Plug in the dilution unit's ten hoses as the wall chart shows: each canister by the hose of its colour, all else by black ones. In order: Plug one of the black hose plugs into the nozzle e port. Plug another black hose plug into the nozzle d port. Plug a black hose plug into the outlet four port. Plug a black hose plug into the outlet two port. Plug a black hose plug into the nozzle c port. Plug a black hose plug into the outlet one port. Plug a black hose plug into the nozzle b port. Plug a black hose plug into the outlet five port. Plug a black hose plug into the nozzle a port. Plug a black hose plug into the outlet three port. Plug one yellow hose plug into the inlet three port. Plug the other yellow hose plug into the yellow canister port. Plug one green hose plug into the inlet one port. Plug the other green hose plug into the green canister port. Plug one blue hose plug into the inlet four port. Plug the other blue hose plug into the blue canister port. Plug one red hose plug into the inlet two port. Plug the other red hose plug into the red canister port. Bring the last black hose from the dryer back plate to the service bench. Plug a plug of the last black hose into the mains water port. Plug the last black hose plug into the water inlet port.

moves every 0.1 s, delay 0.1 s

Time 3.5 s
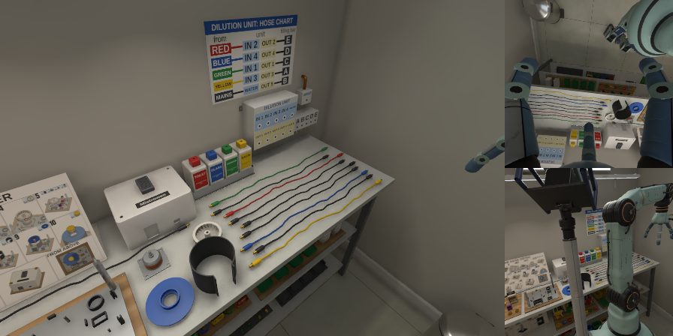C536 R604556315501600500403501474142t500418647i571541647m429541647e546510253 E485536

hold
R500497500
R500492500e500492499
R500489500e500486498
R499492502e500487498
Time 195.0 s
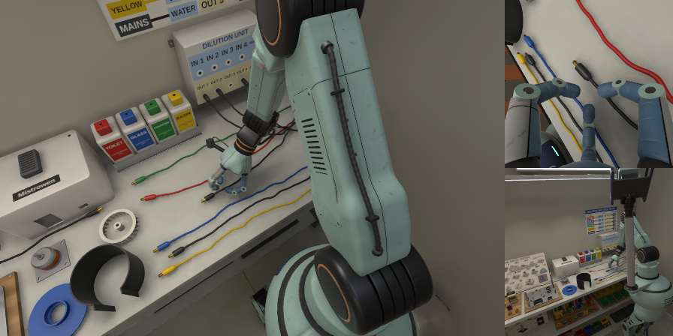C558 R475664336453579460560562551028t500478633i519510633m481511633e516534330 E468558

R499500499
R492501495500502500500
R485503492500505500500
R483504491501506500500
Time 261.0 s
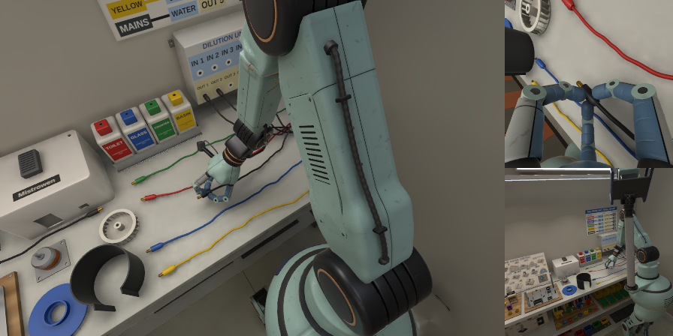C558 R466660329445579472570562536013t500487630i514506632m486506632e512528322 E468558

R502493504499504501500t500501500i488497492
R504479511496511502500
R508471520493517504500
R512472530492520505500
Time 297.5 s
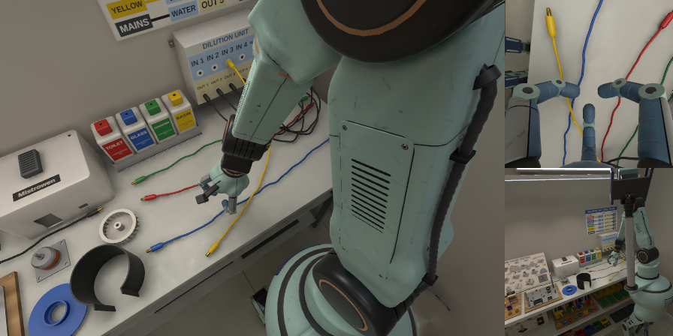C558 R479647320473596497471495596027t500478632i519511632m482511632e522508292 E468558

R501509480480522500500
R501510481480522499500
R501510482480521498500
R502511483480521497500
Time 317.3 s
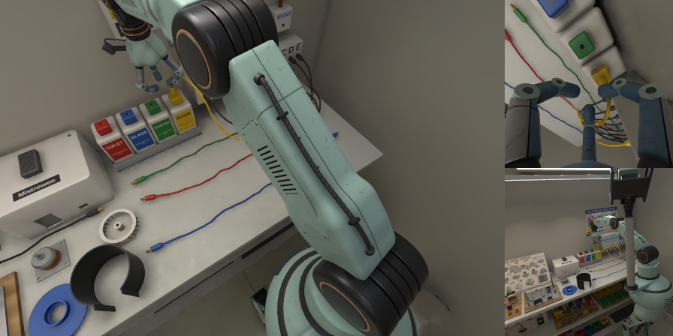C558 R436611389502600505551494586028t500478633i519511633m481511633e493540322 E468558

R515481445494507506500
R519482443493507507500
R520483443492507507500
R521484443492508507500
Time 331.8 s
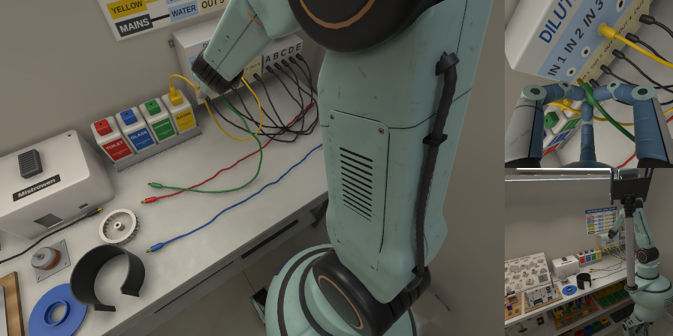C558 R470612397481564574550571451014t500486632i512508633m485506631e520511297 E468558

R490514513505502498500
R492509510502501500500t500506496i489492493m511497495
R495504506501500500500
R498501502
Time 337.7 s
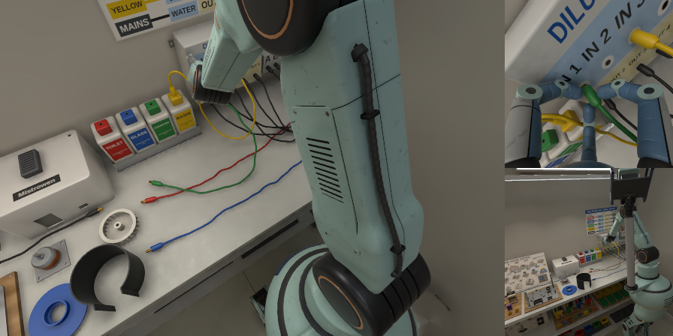C558 R462616407473551582552579468024t500481632i517511632m482511632e512519309 E468558

R504503494513494508500t500500501m500499500
R504503494513493508500t500501500m501499500
R504503494514493508500
R504503494514493509500
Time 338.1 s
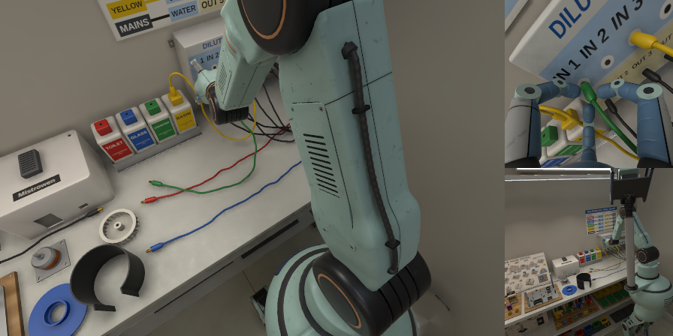C558 R463617405461532586545588487025t500480633i517510632m482510632e512522313 E468558

R504503494513493509500
R504503495513494508500
R502502497508496505500
hold
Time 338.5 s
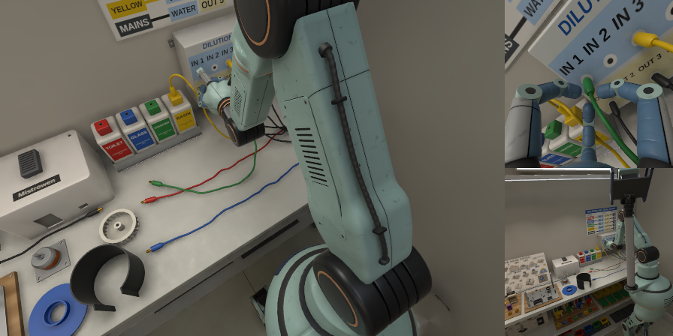C558 R464617402450510586534594509023t500480633i517510632m483510632e510529322 E468558

R501500500501500500500
hold
Rt500505500i496498500m504498500
hold
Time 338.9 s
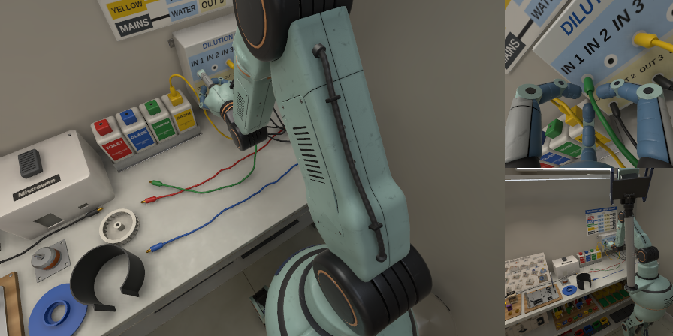C558 R465617402449507586532594512023t500480633i517510632m483510632e510531324 E468558

Ri496498500m504498500
Rt500504500i496498500m504498500
Rt500504500i496498500m504498500
Rt500504500i496497500m504498500
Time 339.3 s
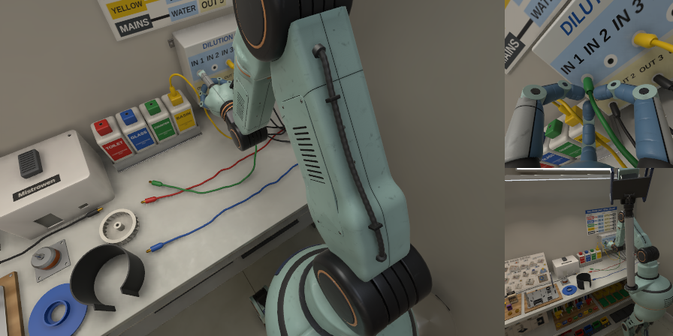C558 R465617402449507586532594512014t500486633i513508632m487507632e510531324 E468558

Rt500505500i496497500m504498500
Rt500505500i496497500m504497500
Rt500505500i495497500m504497500
Rt500505500m505497500
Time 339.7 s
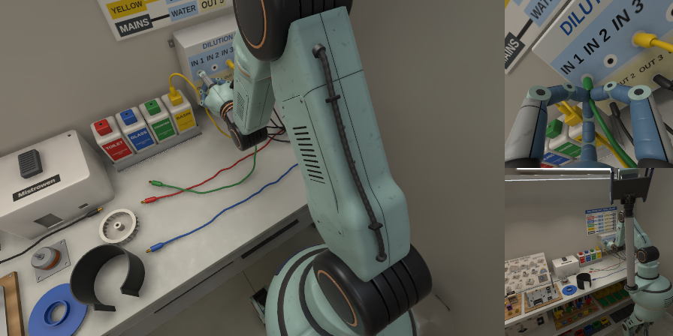C558 R465617402449507586532594512004t500491633i510505633m491505633e510531324 E468558

Rt500506499i499500499m501500499
Rt500503498i496498497m504498497
Rt500506495i491495493m509495493
Rt500508493i487492490m513492490
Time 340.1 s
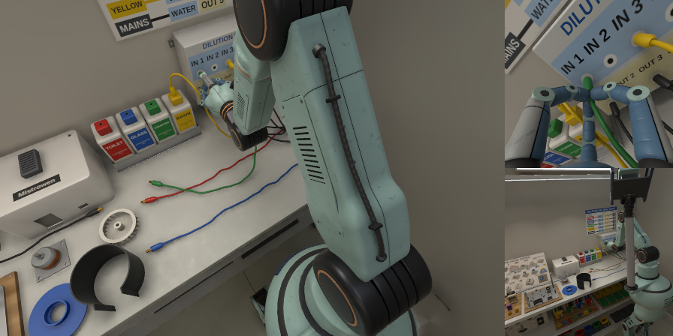C558 R465617402449507586532594512003t500494634i509506634m491506634e510531324 E468558

R499500501t500509493i486492490m514492490
R498500503
R497500505
R496500506
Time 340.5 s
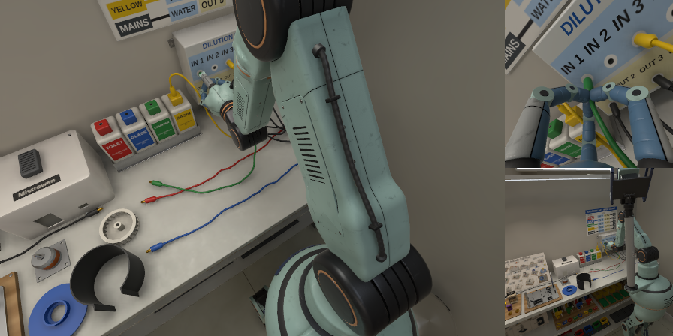C558 R465617402449507586532594512001t500494633i508505633m491505633e510531324 E468558

R495500508
R493500510
R492500512i487492491
R492500513
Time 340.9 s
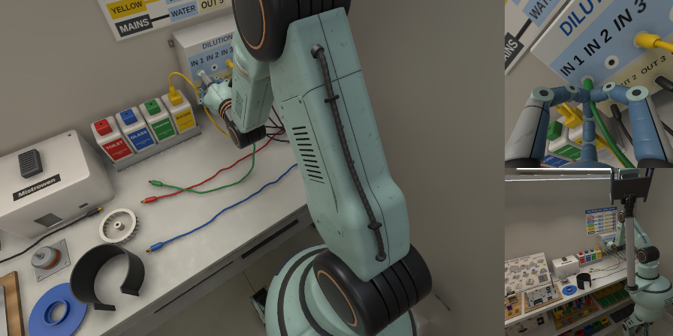C558 R464617404449507586532594512001t500494632i508505632m492505632e509531325 E468558

R491500515
R491500514
R490500515
hold
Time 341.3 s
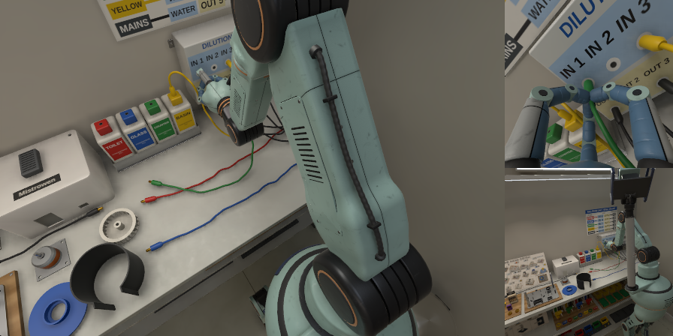C558 R462617406449507586532594512001t500494631i508505631m492505631e509532326 E468558

hold
hold
R496501507t500506498i489493495m510493495
R500501500t500497500i497498498m502498498
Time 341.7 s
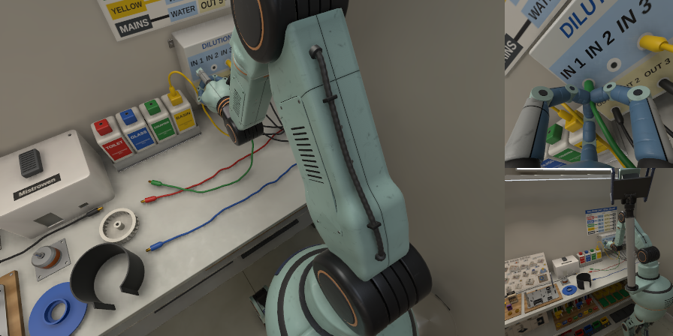C558 R462617406449507586532594512001t500495631i508505631m492505631e509532326 E468558

R501500498t500488501i507503501m493504501
R501500498t500485501i510506501m490506501
R502500497t500486502i511507502m489507502
R503500496t500493501i507504501m493504501
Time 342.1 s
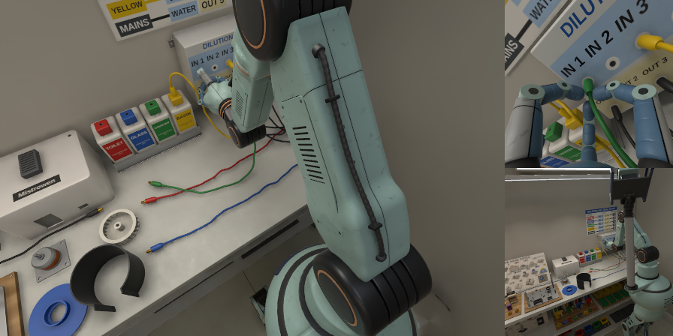C558 R464617403449507586532594512018t500482632i515508632m486509632e510531324 E468558

R502498495t500498500
R502494493i501500500m499500500
R503486486i499500500m500499500
R505479477500500499500
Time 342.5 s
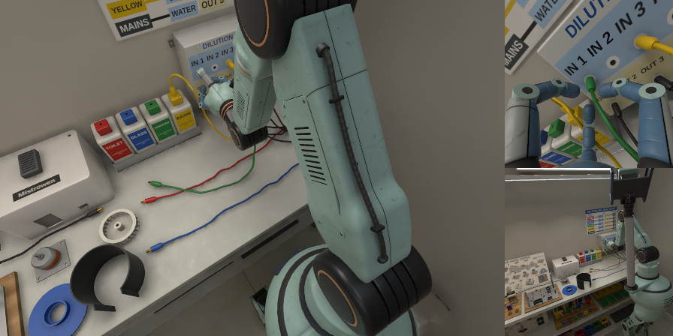C558 R465615400449507586532594512029t500478632i519511633m481511632e511529322 E468558

R509478470501501491500m501500500
R513480464500502482500
R509493462498501476500
R503507463497499472500
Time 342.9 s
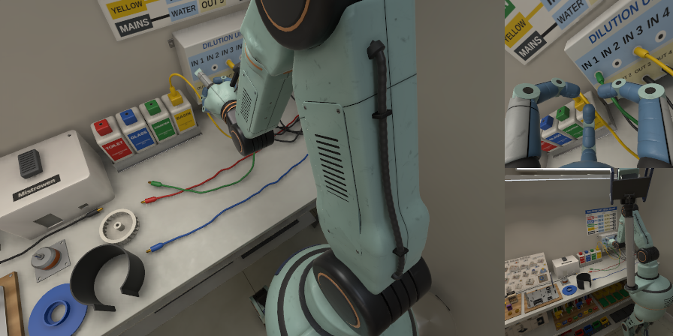C558 R469607386452516586549587511027t500478632i518511633m481511632e515518309 E468558

R492518468496495471500
R482523472494492472500
R477526474493489473500
R475526475493487474500
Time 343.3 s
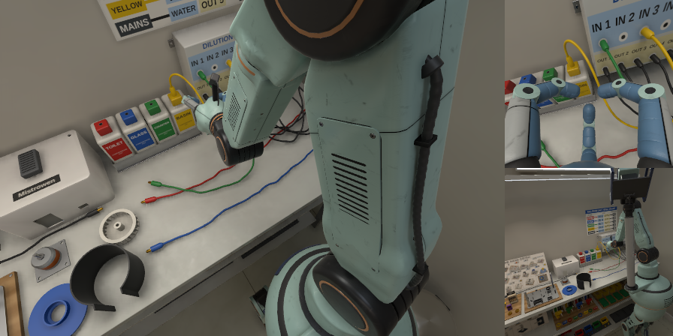C558 R465616372457541581580559513027t500478632i518511633m482511632e517511296 E468558

R475527475492486475500
R475528475491485476500
R475528475490482478500
R473529474489480480500
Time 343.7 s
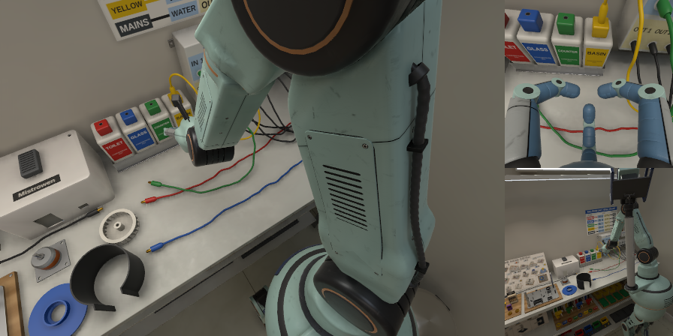C558 R454629361461565565592528527027t500478632i518511633m482511632e512512294 E468558

R473528475488479483500
R472530474487477485500
R473532476486477489500
R475534480485477491500
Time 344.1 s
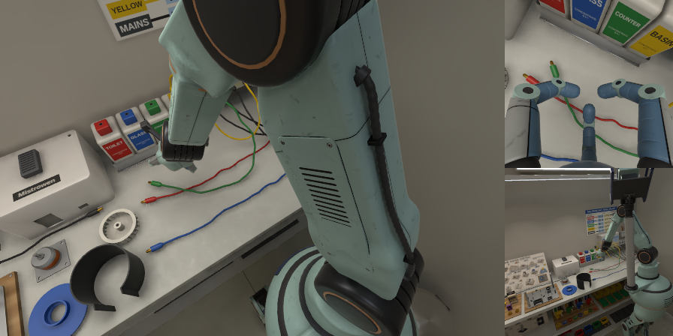C558 R442643348463584539584513553027t500478632i518511633m482511632e505516297 E468558

R479534486486479494500
R484529493489484498500
R487524497493490501500
R491519500496495502500
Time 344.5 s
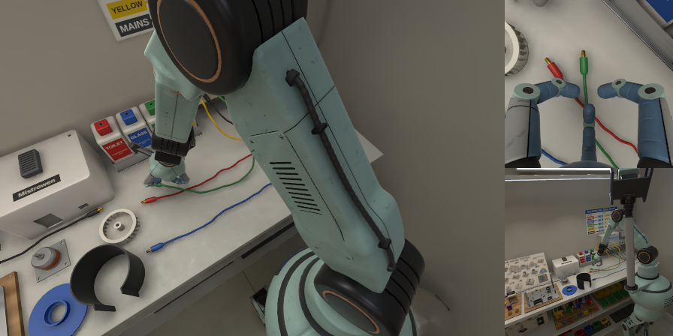C558 R433658341462592513568518571027t500478632i518511633m482511632e495526305 E468558

R496511502
hold
hold
hold
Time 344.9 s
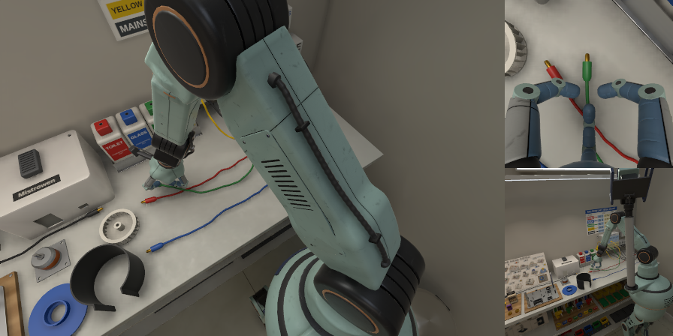C558 R431662342461591509566521573027t500478632i518511633m482511632e492530309 E468558

R491501498
R480503497501501500500
R472504496
R470504495500501500500
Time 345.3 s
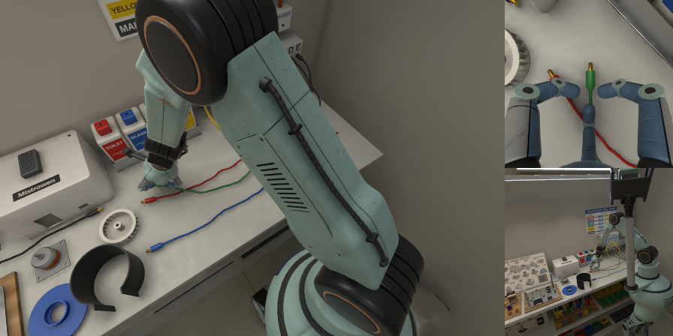C558 R426663341461591510566520572027t500478632i518511633m482511632e490531308 E468558

R476508497
R485512498
R492512499
R497510501
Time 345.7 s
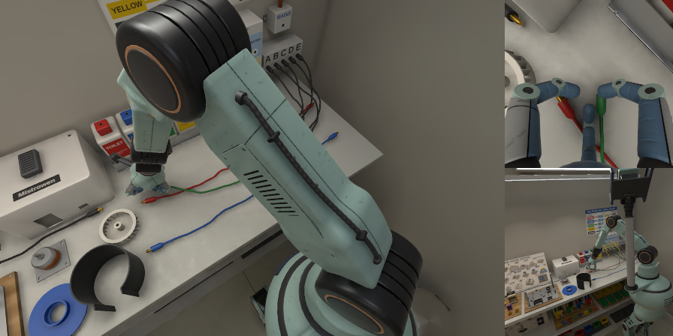C558 R417667339461592510567520572027t500478632i518511633m482511632e484537308 E468558

R500506503
R501501505
R502500508
R503500511
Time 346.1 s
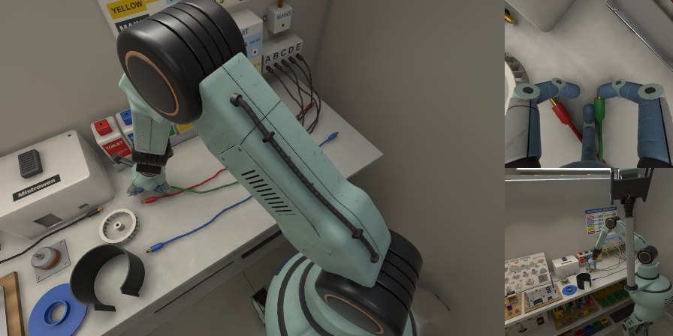C558 R417669341461591510567520572027t500478632i518511633m482511632e482539309 E468558

R504500513
R503500512
R502498507
R501495501
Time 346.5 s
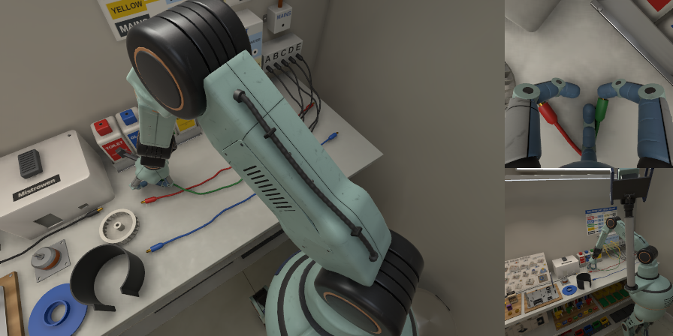C558 R418669346461591510567521572027t500478632i518511633m482511632e484540312 E468558

R502490498499502501500
R504486497497505502500
R506489499493510503500
R508495499489516505500
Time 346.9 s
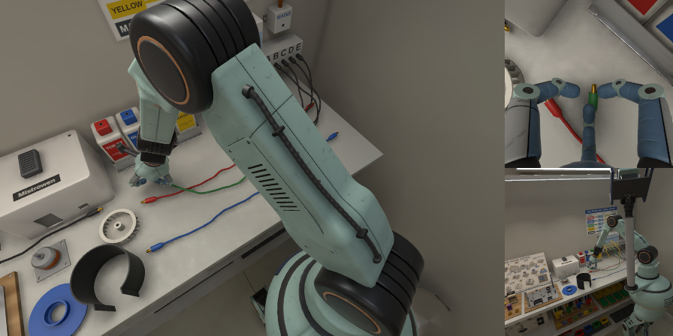C558 R420664345459591509572526565027t500478632i518511633m482511632e487536311 E468558

R509499500488519506500
R510500500488519507500
R510500500488519507500
R509500500489519507500
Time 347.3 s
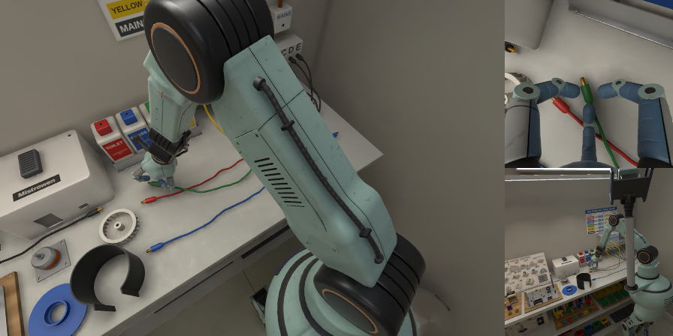C558 R424663345453588505582542539027t500478632i518511633m482511632e489535313 E468558

R510500500490519507500
R510500499491518507500
R510500500492519506500
R510501500494519506500
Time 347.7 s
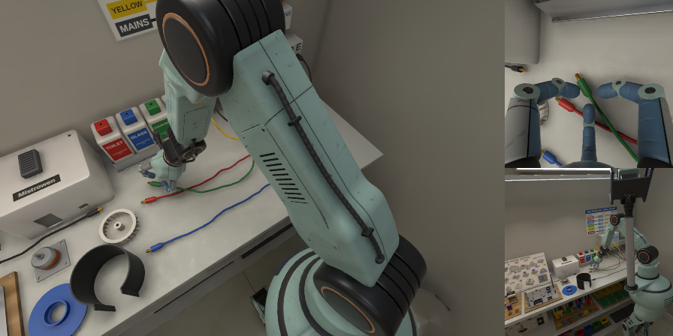C558 R428663345445584507584554508027t500478632i518511633m482511632e492534314 E468558

R509501499495519506500
R509500499496519505500
R509500499497518504500
R509500499498516503500
